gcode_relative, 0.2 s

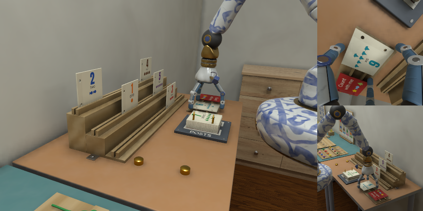R 418 -186 31, 1 0 -100, 100 0 1, 130, tips 0 -73 147, 63 37 147, -63 37 147. Base. Camera 277 701 301, 34 -89 -31, -93 -37 5

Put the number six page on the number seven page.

G91 G1 X-1.2 Y0.7 Z-5.8 A0.0 B0.0 C0.0 S110.0
M100 (thumb) 0.0 8.7 0.0
M100 (index) -7.8 -4.7 0.0
M100 (middle) 7.4 -4.7 0.0
